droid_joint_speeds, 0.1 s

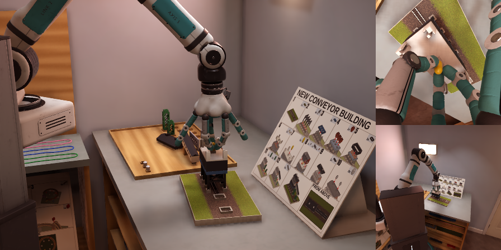R joints 54 31 106 -1 42 86, 369 -426 140, 0 -2 -100, -76 -65 1, 12, tips 0 -13 146, 98 -31 141, 8 12 146, -9 13 146, -95 -31 143. Torso joints 763. Base. Camera -912 -1141 661, 81 50 -30, 52 -85 -2

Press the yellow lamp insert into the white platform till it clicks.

[0.01, -0.15, -0.01, 0.00, 0.16, -0.01, 0.90, 0.000, -0.016, -0.004, 0.000, 0.000, 0.000, 0.000, 0.000, 0.000, 0.000, 0.000, 0.000, 0.000, 0.000, 0.000, 0.000, 0.000, 0.000, 0.00]
